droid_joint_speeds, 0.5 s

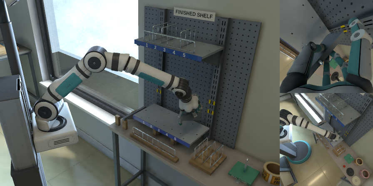R joints 25 39 75 37 47 21, 776 -207 264, 53 24 -81, 39 -92 -1, 11, tips 0 -15 146, 89 -29 145, 7 10 145, -7 10 146, -89 -29 145. Torso joints 688. Base. Camera 54 -1169 988, 35 82 -46, 92 -39 0

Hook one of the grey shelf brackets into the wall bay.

[-0.04, 0.28, -0.48, -0.05, 0.12, 0.13, 0.94, 0.000, 0.000, 0.000, 0.000, 0.000, 0.000, 0.000, 0.000, 0.000, 0.000, 0.000, 0.000, 0.000, 0.000, 0.000, 0.000, 0.000, 0.000, 0.000]
